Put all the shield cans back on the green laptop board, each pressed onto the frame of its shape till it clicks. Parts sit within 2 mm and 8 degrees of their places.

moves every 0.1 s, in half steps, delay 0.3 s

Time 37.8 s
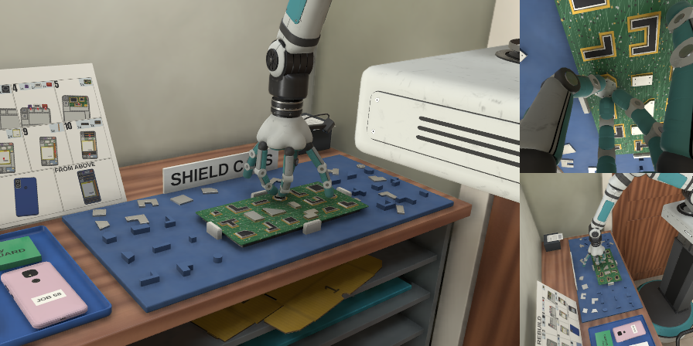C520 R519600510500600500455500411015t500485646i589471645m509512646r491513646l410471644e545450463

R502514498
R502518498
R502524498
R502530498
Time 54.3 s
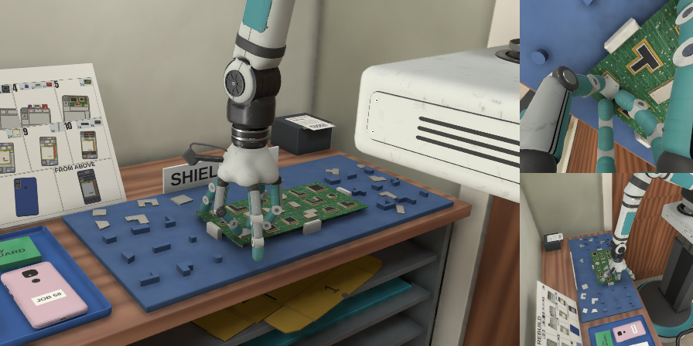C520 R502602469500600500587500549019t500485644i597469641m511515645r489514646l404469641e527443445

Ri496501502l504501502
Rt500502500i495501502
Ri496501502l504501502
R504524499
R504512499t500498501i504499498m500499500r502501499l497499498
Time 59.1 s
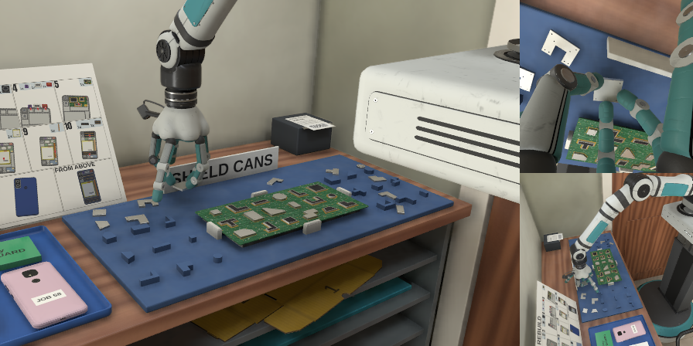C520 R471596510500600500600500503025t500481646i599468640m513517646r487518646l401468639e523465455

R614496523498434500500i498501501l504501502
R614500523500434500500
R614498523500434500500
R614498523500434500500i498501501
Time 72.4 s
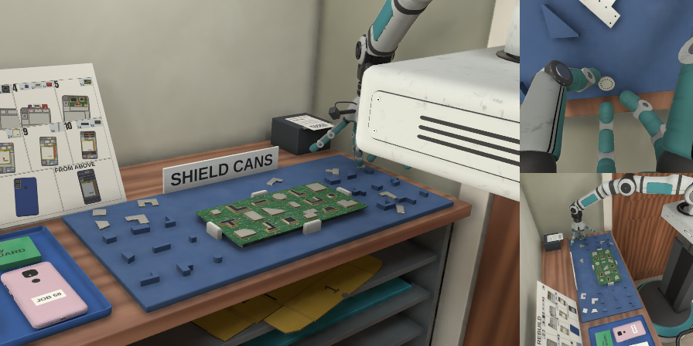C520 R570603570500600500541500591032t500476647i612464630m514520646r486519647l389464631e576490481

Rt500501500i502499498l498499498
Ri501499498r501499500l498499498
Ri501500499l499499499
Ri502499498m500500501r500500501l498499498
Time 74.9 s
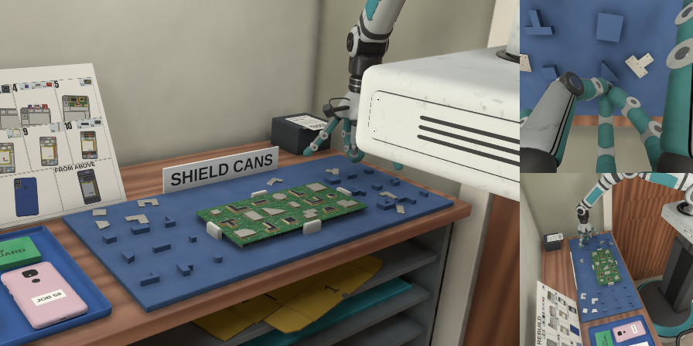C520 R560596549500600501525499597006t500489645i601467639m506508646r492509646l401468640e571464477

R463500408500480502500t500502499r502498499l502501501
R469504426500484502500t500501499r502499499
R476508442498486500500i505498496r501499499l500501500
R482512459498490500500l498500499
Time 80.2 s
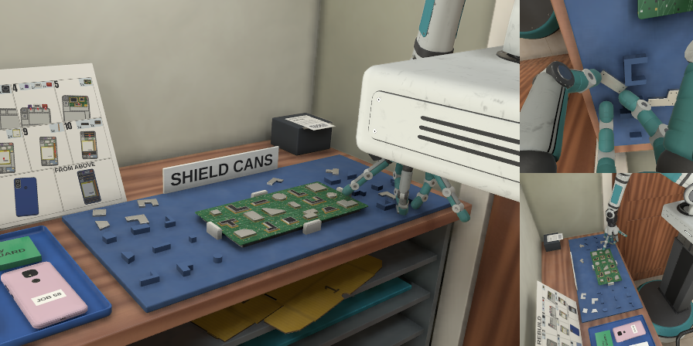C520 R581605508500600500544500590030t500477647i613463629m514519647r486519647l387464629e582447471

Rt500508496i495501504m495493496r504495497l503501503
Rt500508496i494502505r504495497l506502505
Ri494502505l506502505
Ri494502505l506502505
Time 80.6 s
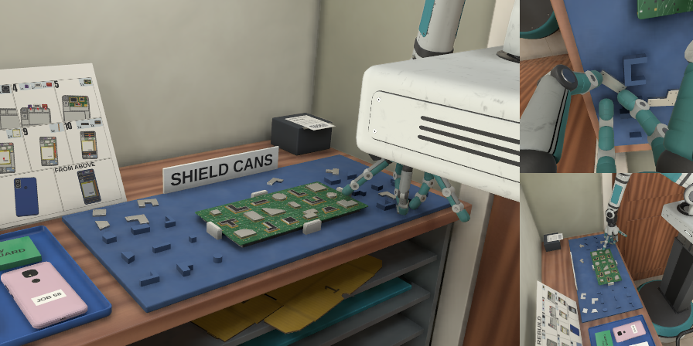C520 R581605509500600500544500590024t500480647i613463629m512518647r489515647l388464630e582447471

R500498498i494502505l506502505
R500486498i494502505l506502505
R498472498500502500500i494502504l506502504
R483460494500506500500i494502504l505502504
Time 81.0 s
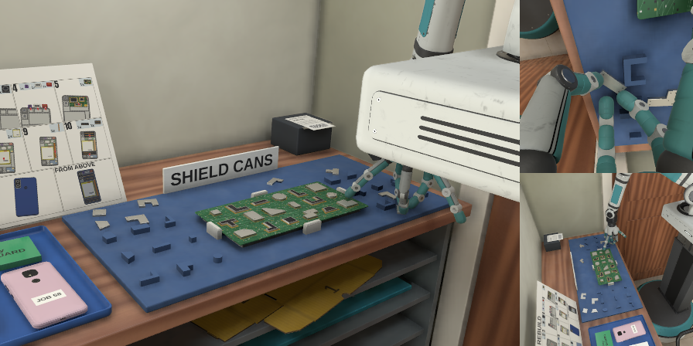C520 R581605509500600500544500590019t500481646i606465635m511518647r493510644l394466635e582447471

R463460492500512500500
R432470491500522500500i495502503l504501502
R408484490500530500500i495502503l500499500
R390494486500534500500
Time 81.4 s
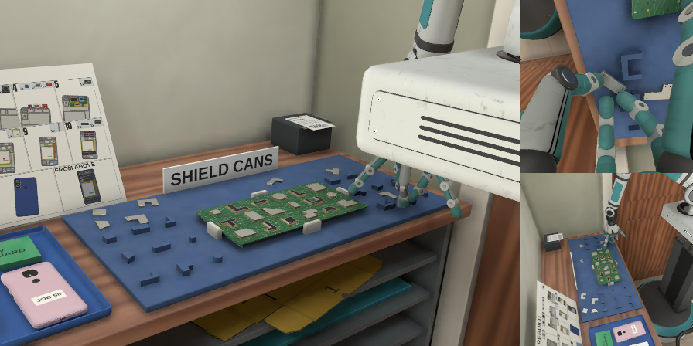C520 R580600508500600500546500589019t500482646i599468640m511519647r493510644l400468640e581443469

R384498487500538500500
R380498486500538500500
R383498485500538500500
R385498485500538502500
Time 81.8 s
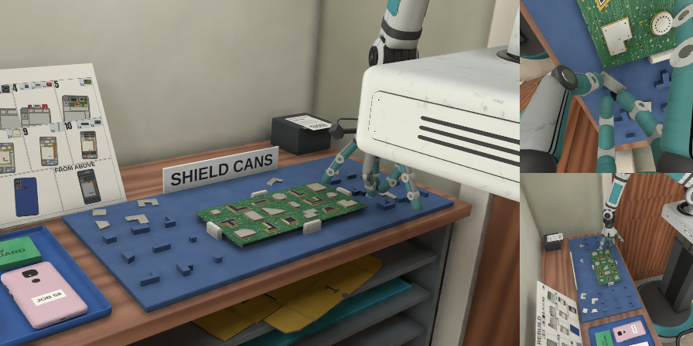C520 R562596507500600500562500578019t500482646i594470643m511519647r493510644l403468642e569440466

R386498487502538502500
R396498488502534502500
R408502488500530502500
R426504492500524502500
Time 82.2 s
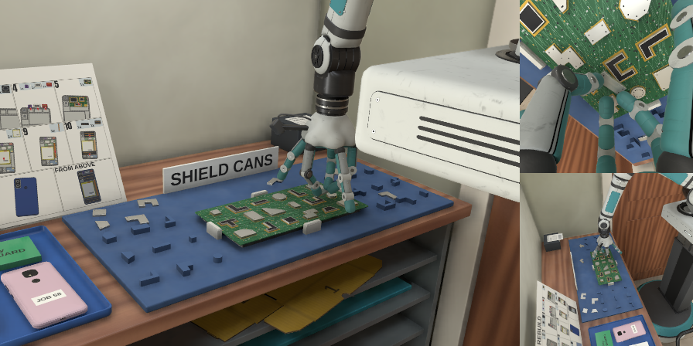C520 R536596504501600500582500558019t500482646i593470644m511519647r493510644l401467640e553442463

R442508494500520500500
R462512496500514500500
R480516496500508502500
R492510498
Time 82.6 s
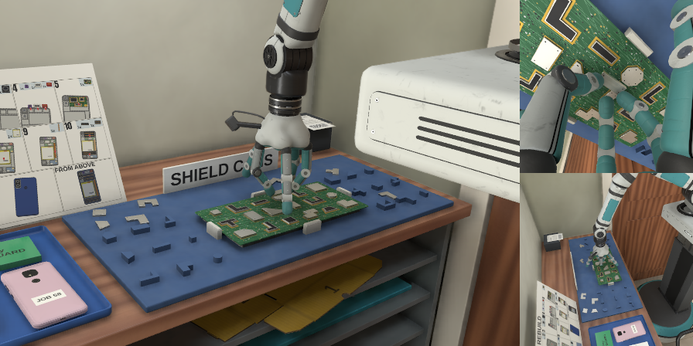C520 R516597502500600500592500538019t500482646i593470644m511519647r493510644l401467640e542445459

hold
hold
hold
hold
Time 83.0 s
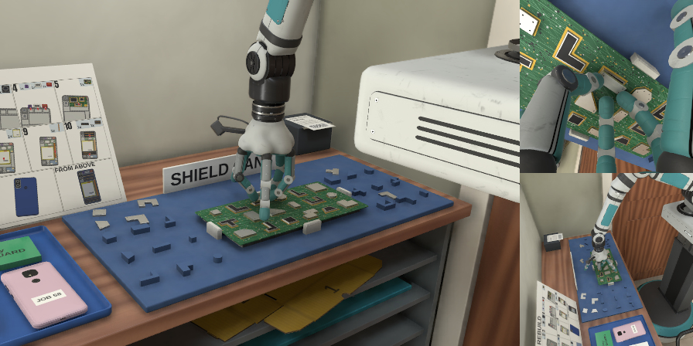C520 R510600501500600500595500531019t500482646i593470644m511519647r493510644l401467640e538448459

hold
R504498501
hold
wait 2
R502500500500492500500
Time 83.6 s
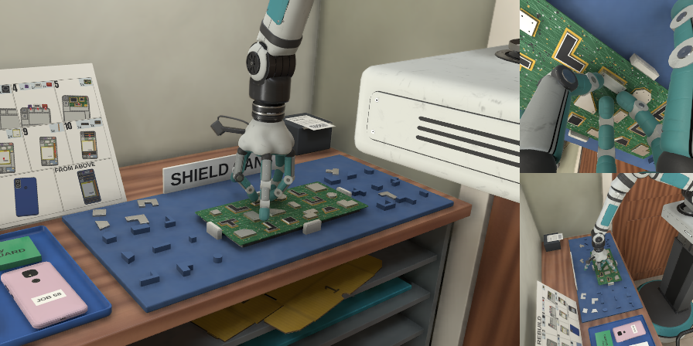C520 R510600501500600500595500531019t500482646i593470644m511519647r493510644l401467640e539448459

R500502502500486500500
R500504500500490500500
R500506498
R502512498
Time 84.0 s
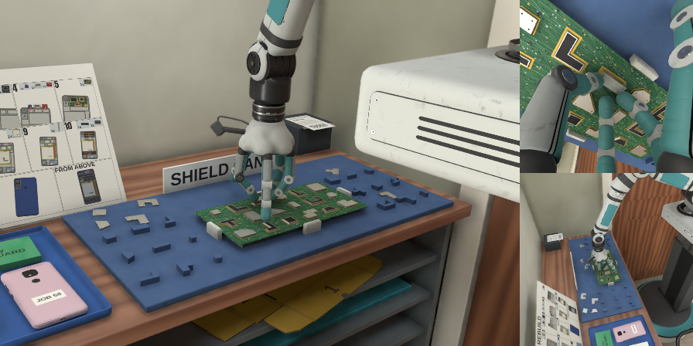C520 R510600502500600500594500535019t500482646i593470644m511519647r493510644l401467640e539449459

R502518500
R502524498
R502530498500500500500
R504530499
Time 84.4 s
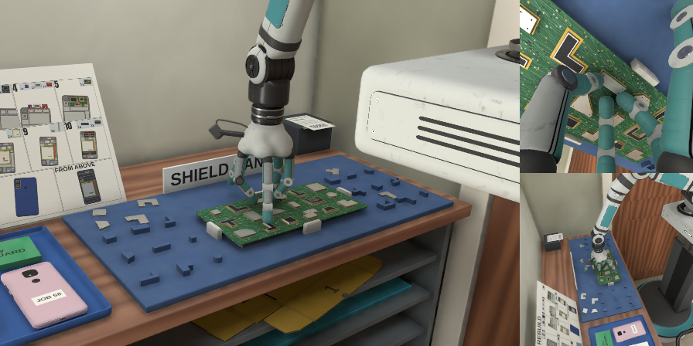C520 R510601502500600500593500538019t500482646i593470644m510519647r493510644l401467640e538450459

hold
R504528499
hold
R504526499i499500500m497491498
R504514499t500502500i504498497m499493499r498503501l496499497
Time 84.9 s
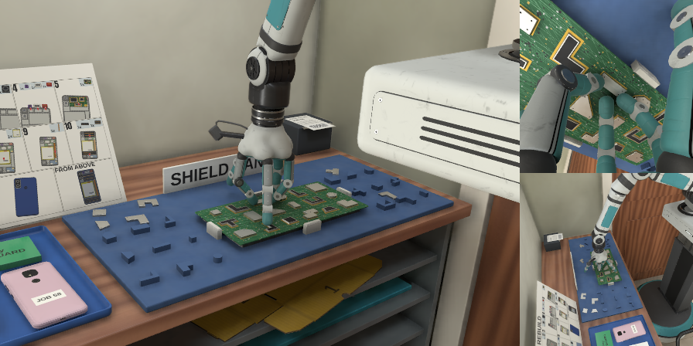C520 R510602502499600501592500538019t500483645i593470644m509521646r493510644l401467640e538451460

R504500499t500496501i512496492m502498500r495507502l492498494
R504492499t500492501i518494488m505501500r492510502
R502484498t500491501m506502500r493509502l488497490
R497478497500494500500t500494501i510497492r496506501
R487476495500486500500
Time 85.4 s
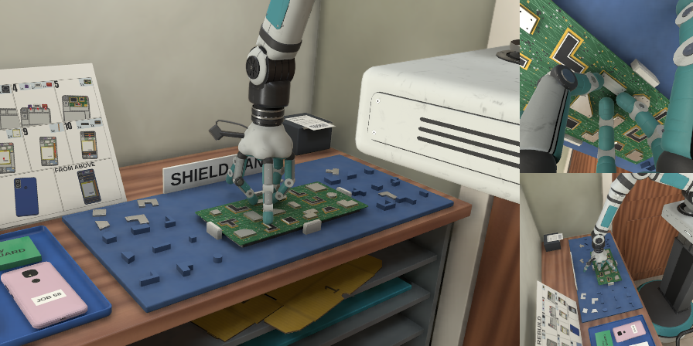C520 R510601502500600500592500538022t500481646i599468640m510519646r490514645l397466638e538450459

R467484493500472500500i503499497m501500500
R449492491500456500500l498499498
R429498489500440500500
R417498486500430500500
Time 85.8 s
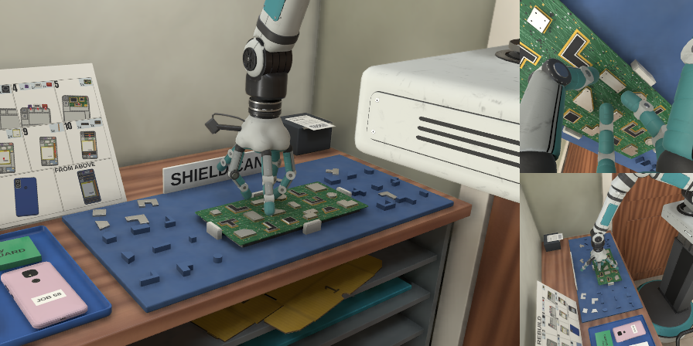C520 R508598501500600500590500545036t500474647i612464630m515521647r485521646l389464631e538448458

R407498484500422500500
R405498485500418500500
R403498485500416502500
R403500485500416502500
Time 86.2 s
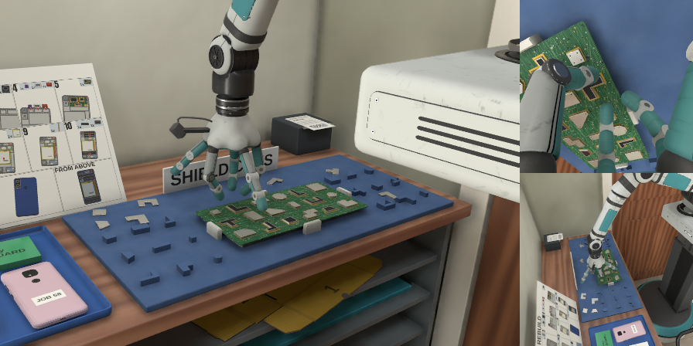C520 R492597499500600500560500580037t500473647i613463629m516521647r485521646l387463629e531450454

R403498485500416502500
R403498485500416500500
R403498485500416500500
R405500483500418502500
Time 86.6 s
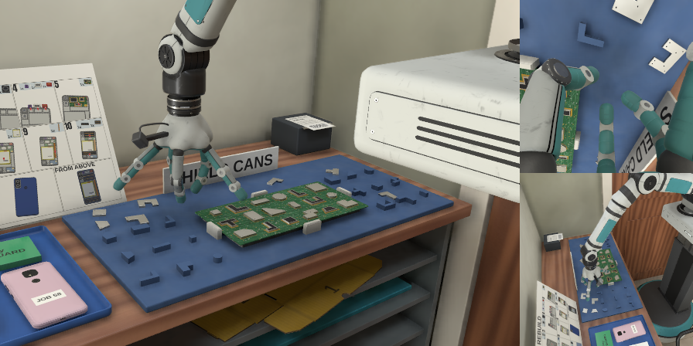C520 R470597496500600500503500600037t500473647i613463629m516521647r485521646l387463629e522458450

R413500485500424502500
R425502488500434502500
R439508491500444502500
R450514493500456502500
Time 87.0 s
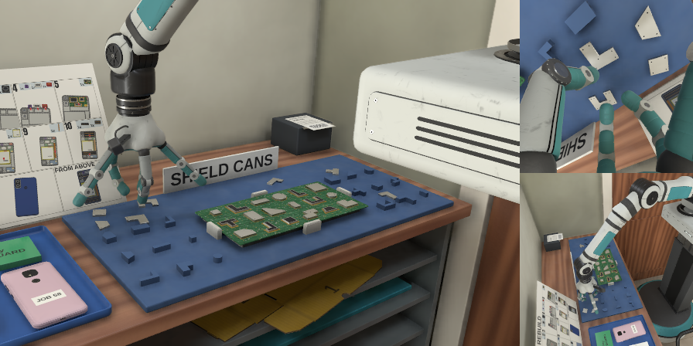C520 R449597492501600500445500583037t500473647i613463629m516521647r485521646l387463629e514469445

R470518496500472502500
R486520497500484500500
R497512497
R500504498
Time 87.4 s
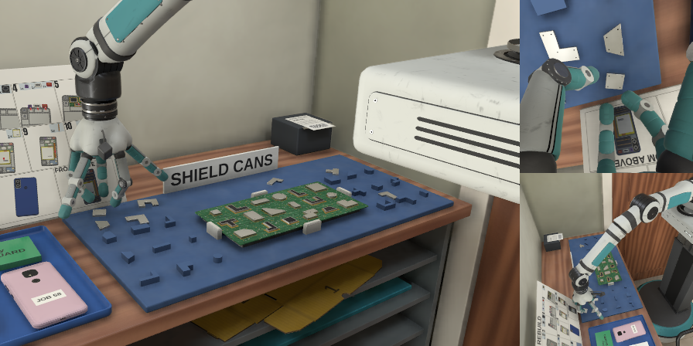C520 R436600491500600500418500557037t500473647i613463629m516521647r485521646l387463629e509482442

hold
hold
R504508501t500504500m498497500r501498500
R504516501502500502500t500502499i499500501m499499500r500499500l501500501
Rt500501500i500500501l500500499
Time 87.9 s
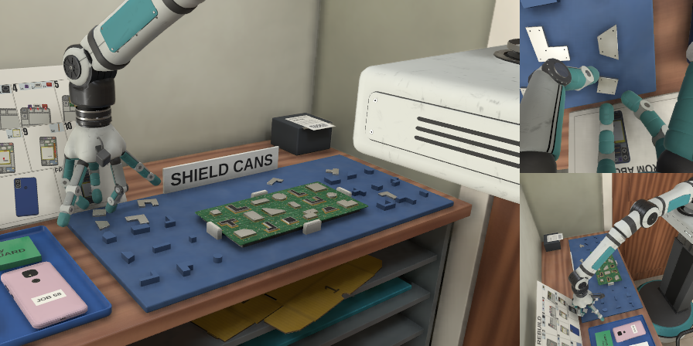C520 R435602490501600500415501553037t500473647i613463629m516521647r485521646l387463629e508488442

R502500500t500501500m499500500
Ri498501501m499499500l501500500
Ri500501500r501499500l498499498
Rt500502499i501500499l497499497
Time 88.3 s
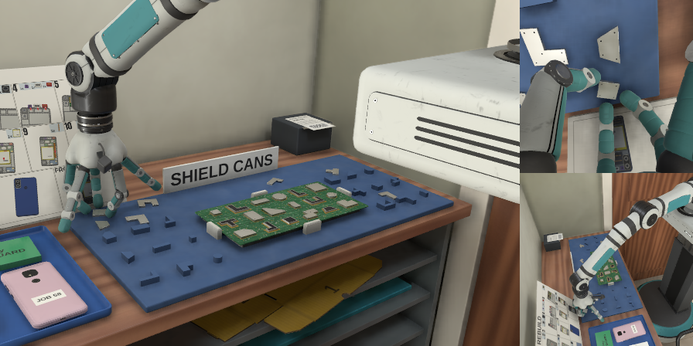C520 R435605490500600500415500553033t500476646i613463629m515520647r485520646l388463630e508490442

Rt500501500l496499496
R504500499t500505500m497496500r502497500
Rr504495500
Rt500505500m497496500r503496500
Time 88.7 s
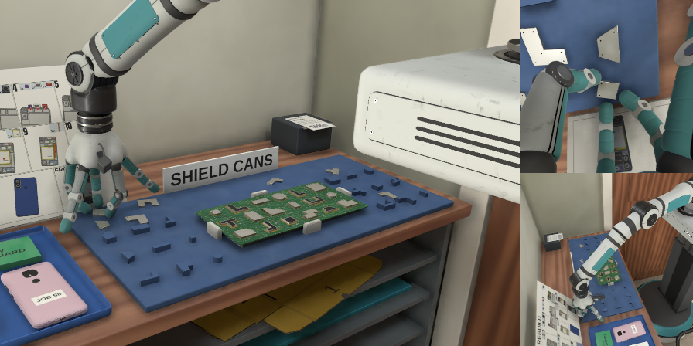C520 R435605490500600500415500553031t500477646i610465632m514519647r486519646l390464632e508490442

Rt500505500m497496500r503496500
Rm497495500r503496500
Rt500501499m499498499r501499499
Rt500504497i501499499m497496497r502497498l497499498
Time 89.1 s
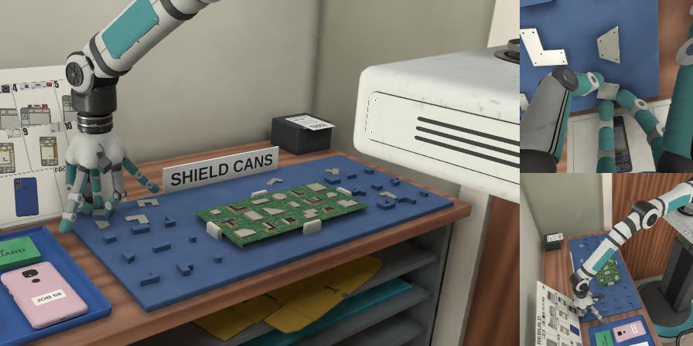C520 R435605490500600500415499553022t500482647i610464632m511516647r489516647l391465633e508490442

Rt500504497i498500502r502497497l501500500
R504498499t500505498i496501503m497497498r503497498l503501502
R504484499t500504498i494502505m497497498r502497498l506502505
R508470500500502500500i494502505l506502505
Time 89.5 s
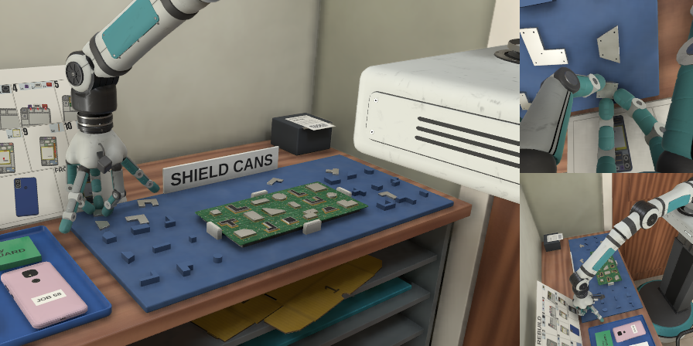C520 R435605490500600500415499553016t500485645i610464632m510513646r490513646l390464632e509490442

R527458500500510500500t500504498i494502505l506502505
R552458495500520500500i494502505l506502504
R581468493500530500500i496501503l506502504
R602482493498536500500l506502504
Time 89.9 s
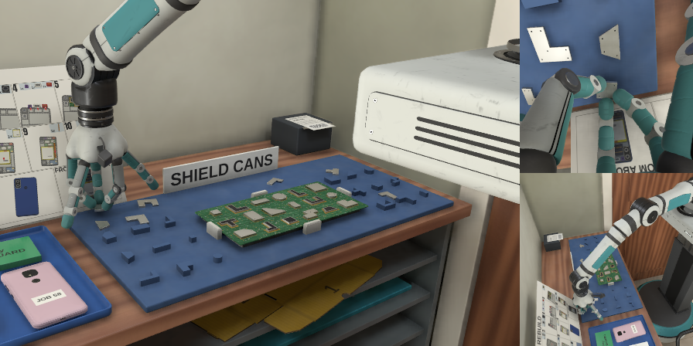C520 R436602490500600500416500554015t500486645i605466636m509512646r490513645l396466637e509486442

R616494493498542500500l506502503
R621498491500546500500
R625498490500546500500
R625498490498546498500l504502502
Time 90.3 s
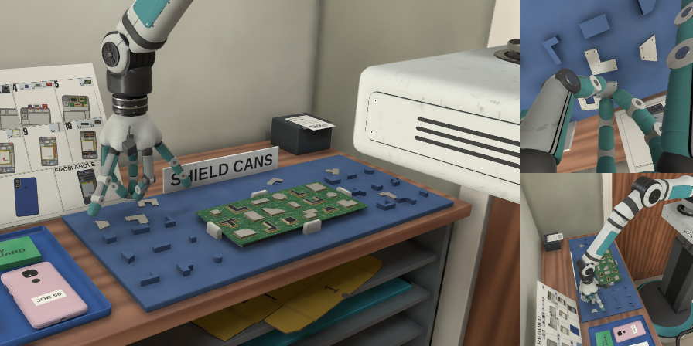C520 R453596489500600500430500572015t500486645i600467640m509512646r490513645l403468641e513466444

R625498490498546498500
R623500490500546500500
R623498490500546500500
R621498491498546498500
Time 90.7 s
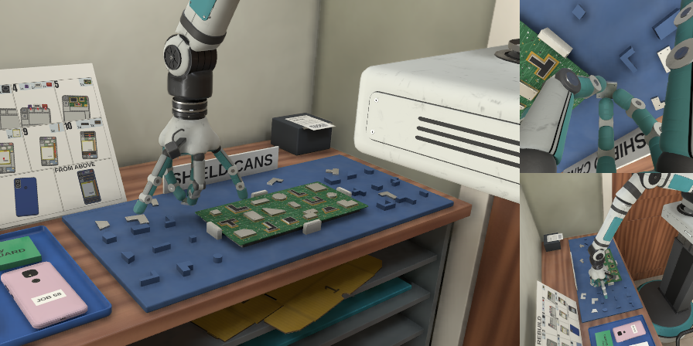C520 R479596487500600500459500591015t500486645i600467640m509512646r490513645l408470644e522452447

R610500493498542498500
R596502492500536500500
R579504493500530500500
R565508494500524498500
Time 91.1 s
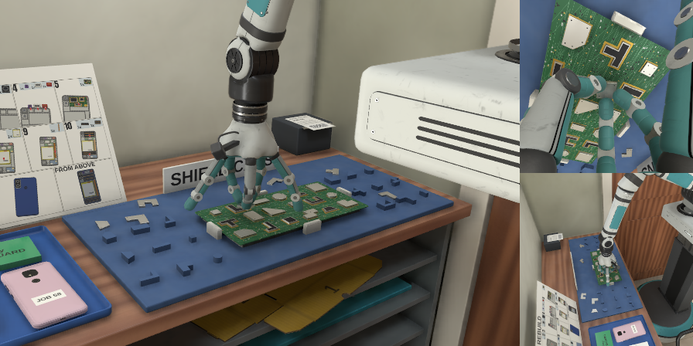C520 R505596485500600500492500600015t500486645i600467640m509512646r490513645l410471645e533443450

R544512497500516498500
R525516497500508500500
R511510498
R504504499
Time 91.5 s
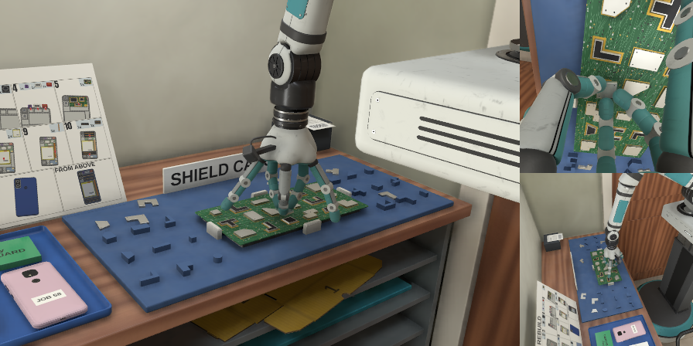C520 R520598484500600500513500599015t500486645i600467640m509512646r490513645l410471645e540440454

hold
hold
R500500500500512500500
R500502502500522500500
R500504500500516500500
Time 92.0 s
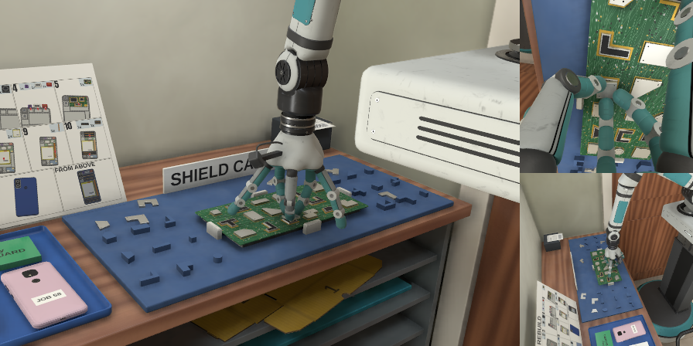C520 R522600484500600500515500599015t500486645i600467640m509512646r490513645l410471645e541441456

R500508500
R502514498
R502518498
R502524498
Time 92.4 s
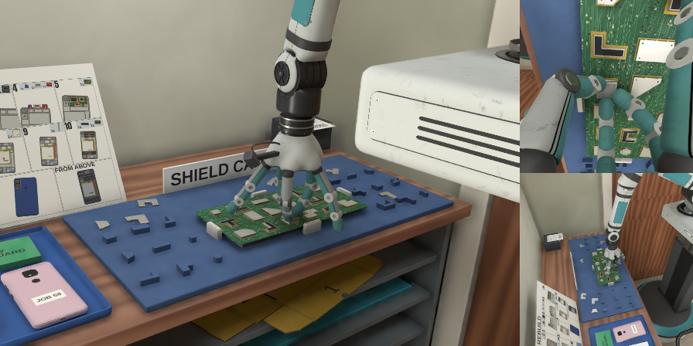C520 R522601484500600500525500597015t500486645i600467640m509512646r490513645l410471645e541442456

R502530498
R502530498
hold
hold
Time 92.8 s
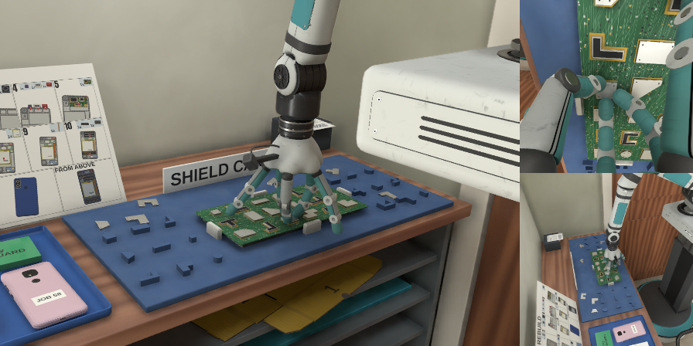C520 R522602484500600500525500597015t500486645i600467640m509512645r490513645l410471645e540443457

R502514498t500503499i501500499m498498499r502498500l499499499
R502502498t500496500i504499497m502503500r499503501l490496494
R502492498t500489502i508498494m506508502r495508502l484494490
R502484500t500486502i509497493m507510502r494510502l482494489
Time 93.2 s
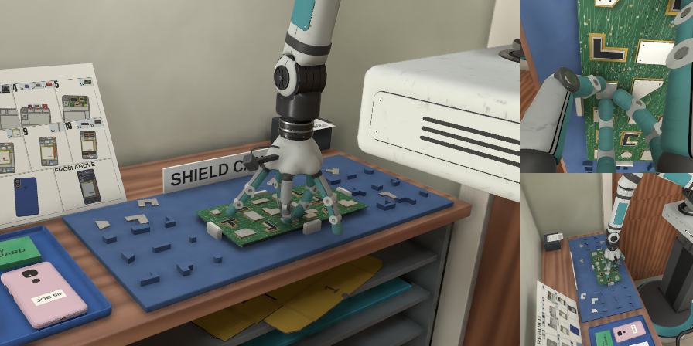C520 R522602484500600500525500597015t500486645i600467640m509512645r490513644l410471645e540443457

R507478506500498500500l485495489
R511478515500496500500
R518484539500490500500i504499496
R526492561500484500500i504499496
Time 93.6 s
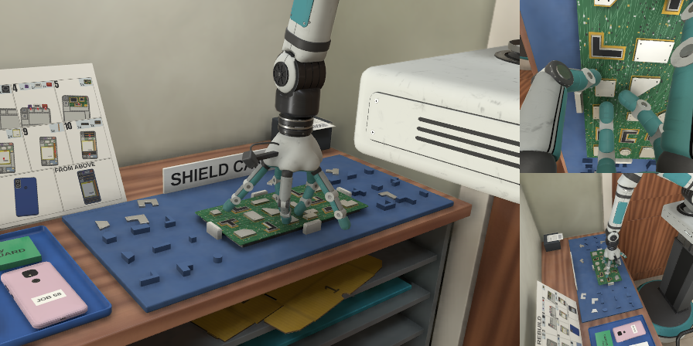C520 R522600485500600500525500597034t500475646i606465635m515520647r486520646l394465635e541442456

R535498583500478500500
R542500597500474500500
R546498608500472500500
R547498613502470500500
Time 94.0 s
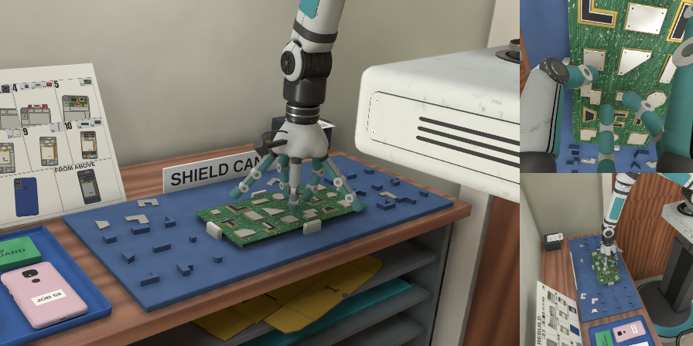C520 R526597494500600500516500599040t500472647i608465634m516522647r484523647l388463629e545441458

R548498617502470500500
R549498615502470500500
R547498615500470500500
R546498610500470498500
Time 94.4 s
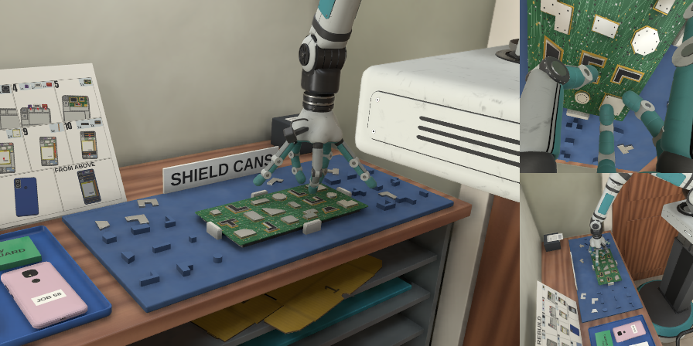C520 R535597518500600500495500600040t500472647i608465634m516522647r484523647l387463629e554447466

R541500601502474498500
R538502590502476500500
R531508574502480500500
R524514558502484500500
